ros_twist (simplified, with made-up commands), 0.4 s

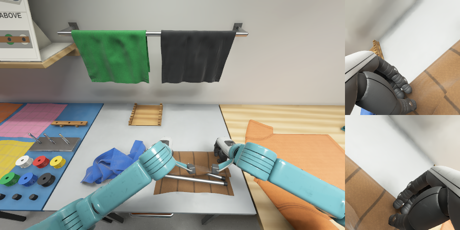R 437 -182 800, 3 0 -100, 100 -1 3, 11, tips 15 34 125, 21 60 126, 4 60 125. L 439 20 799, 3 0 -100, -100 0 -3, 11, tips 16 -34 125, 21 -59 125, 4 -60 125. Base. Head 0 45. Camera 180 0 1290, 71 0 -71, 0 -100 0

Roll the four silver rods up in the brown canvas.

right_twist: {linear: {x: 0.010, y: 0.000, z: -0.024}, angular: {x: 0.00, y: 0.00, z: 0.00}}
right_gripper: {position: 0.011}
right_thumb: {thumb_x: 0.000, thumb_y: 0.000, thumb_z: 0.000}
right_index: {index_x: 0.000, index_y: 0.000, index_z: 0.000}
right_middle: {middle_x: 0.000, middle_y: 0.000, middle_z: 0.000}
left_twist: {linear: {x: 0.007, y: -0.001, z: -0.025}, angular: {x: 0.00, y: 0.00, z: 0.00}}
left_gripper: {position: 0.010}
left_thumb: {thumb_x: 0.000, thumb_y: 0.000, thumb_z: 0.000}
left_index: {index_x: 0.000, index_y: 0.000, index_z: 0.000}
left_middle: {middle_x: 0.000, middle_y: 0.000, middle_z: 0.000}
cmd_vel: {linear: {x: 0.000, y: 0.000}, angular: {z: 0.000}}
head: {pan: 0.00, tilt: 0.00}
